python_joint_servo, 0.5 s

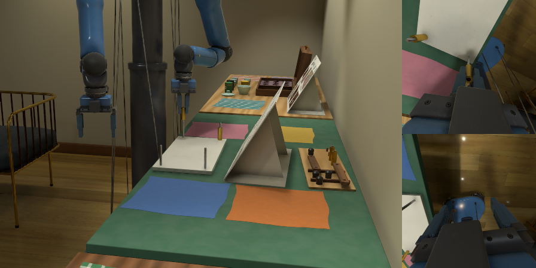R joints -9 16 89 0 -105 9, 527 -142 928, 0 0 -100, 0 -100 0, 94. L joints -33 -39 138 0 -99 34, 180 149 929, 0 0 -100, 2 -100 0, 17. Torso joints 779. Base. Camera 2080 82 1338, -96 7 -26, 7 100 2
right.servo_j([-0.163, 0.283, 1.549, 0.000, -1.832, 0.163])
right.gripper.move(0.094)
left.servo_j([-0.576, -0.679, 2.413, 0.006, -1.736, 0.597])
left.gripper.move(0.017)
torso.move(0.779)
base.move(0.000, 0.000, 0.000)

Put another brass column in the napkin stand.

left.servo_j([-0.593, -0.680, 2.375, -0.003, -1.698, 0.612])
left.gripper.move(0.000)
